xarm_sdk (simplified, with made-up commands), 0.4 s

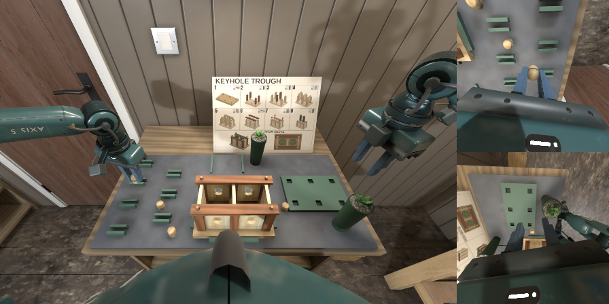R 399 -325 230, 0 0 -100, -97 -26 0, 37. L 445 279 120, 1 0 -100, 25 97 0, 21. Base. Head 0 45. Camera 111 0 557, 71 0 -71, 0 -100 0
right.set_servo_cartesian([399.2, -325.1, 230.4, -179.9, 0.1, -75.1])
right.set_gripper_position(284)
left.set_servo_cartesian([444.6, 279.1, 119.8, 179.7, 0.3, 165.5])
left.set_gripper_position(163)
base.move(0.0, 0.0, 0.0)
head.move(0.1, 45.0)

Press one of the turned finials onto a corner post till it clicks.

right.set_servo_cartesian([399.0, -325.1, 230.3, -179.9, 0.1, -75.1])
left.set_servo_cartesian([434.5, 192.5, 159.2, 180.2, 0.5, 165.5])
left.set_gripper_position(0)
base.move(-0.3, 0.2, 0.0)
